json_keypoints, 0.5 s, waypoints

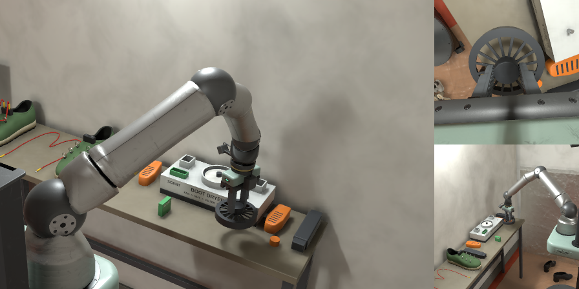R 596 -166 111, 0 0 -100, 94 -34 1, 38. Base. Camera -631 -595 975, 82 34 -46, 43 -90 10
{"arm": {"points": [595.4, -166.1, 230.9, 568.8, -156.6, 110.8, 623.1, -176.3, 111.1]}, "base": [0.0, 0.0, 0.000]}

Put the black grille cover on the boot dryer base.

{"arm": {"points": [641.4, -109.8, 284.0, 617.1, -110.2, 164.1, 665.1, -109.2, 164.0]}, "base": [0.0, 0.2, 0.000]}
